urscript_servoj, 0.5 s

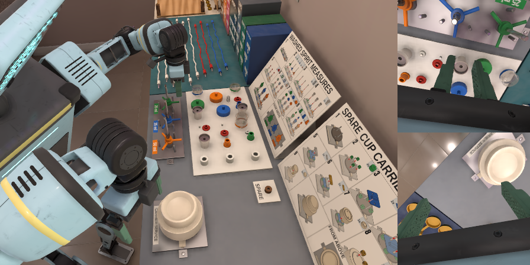R joints 141 14 -90 85 -69 96 -108, 497 -22 237, 0 0 -100, 0 100 0, 110. L joints -21 79 71 126 97 -111 56, 315 481 150, -1 0 -100, -49 87 0, 27. Torso joints 374. Base. Camera 737 -219 755, -31 63 -71, 91 41 -4
servoj([2.4652, 0.2428, -1.5792, 1.4827, -1.2085, 1.6836, -1.8821]) # right
rq_move(0) # right
servoj([-0.3643, 1.3773, 1.2431, 2.1907, 1.6849, -1.9414, 0.9833]) # left
rq_move(192) # left
set_torso([0.374])
set_base([0.000, 0.000, 0.0000])

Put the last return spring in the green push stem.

servoj([-0.4255, 1.4924, 1.0683, 1.7699, 1.5516, -1.7131, 0.6449]) # left
rq_move(190) # left
